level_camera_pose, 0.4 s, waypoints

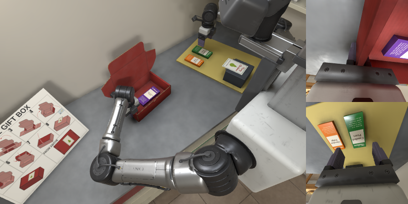R 247 762 925, 0 100 0, 65 0 76, 75. L -184 851 497, 0 100 0, 71 0 71, 9. Base. Camera 880, -7 83 55, 100 8 0
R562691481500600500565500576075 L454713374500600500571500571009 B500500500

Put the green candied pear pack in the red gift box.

R561706482500600500563500577070 L454713374500600500571500571000
